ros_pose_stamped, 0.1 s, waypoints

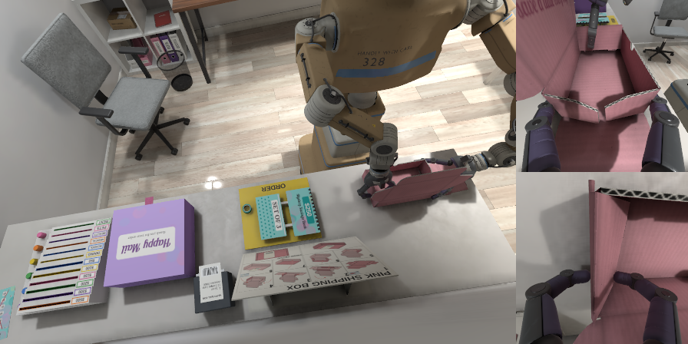R 493 -107 823, 24 12 -96, -3 99 11, 30, tips 0 -24 130, 0 23 131. L 463 94 830, 0 -88 -47, -100 0 0, 126, tips 0 75 146, 0 -75 146. Base. Camera 789 -487 1767, -45 -5 -89, 13 98 -12
right_pose: {position: {x: 0.4928, y: -0.1074, z: 0.8227}, orientation: {x: -0.009, y: 0.991, z: 0.059, w: 0.121}}
right_gripper: {position: 0.0301}
right_thumb: {thumb_x: 0.0000, thumb_y: -0.0236, thumb_z: 0.1301}
right_index: {index_x: 0.0000, index_y: 0.0231, index_z: 0.1307}
left_pose: {position: {x: 0.4629, y: 0.0938, z: 0.8297}, orientation: {x: 0.605, y: -0.606, z: 0.365, w: 0.365}}
left_gripper: {position: 0.1261}
left_thumb: {thumb_x: 0.0000, thumb_y: 0.0754, thumb_z: 0.1455}
left_index: {index_x: 0.0000, index_y: -0.0752, index_z: 0.1457}
base: {forward: 0.0000, left: 0.0000, turn_left: 0.000}

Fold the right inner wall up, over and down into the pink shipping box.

right_pose: {position: {x: 0.4924, y: -0.1086, z: 0.8144}, orientation: {x: -0.007, y: 0.993, z: 0.035, w: 0.117}}
right_gripper: {position: 0.0299}
right_thumb: {thumb_x: 0.0000, thumb_y: -0.0239, thumb_z: 0.1301}
right_index: {index_x: 0.0000, index_y: 0.0221, index_z: 0.1297}
left_pose: {position: {x: 0.4629, y: 0.0942, z: 0.8297}, orientation: {x: 0.602, y: -0.610, z: 0.363, w: 0.367}}
left_gripper: {position: 0.1197}
left_thumb: {thumb_x: 0.0000, thumb_y: 0.0661, thumb_z: 0.1489}
left_index: {index_x: 0.0000, index_y: -0.0612, index_z: 0.1506}
base: {forward: 0.0001, left: 0.0004, turn_left: 0.000}
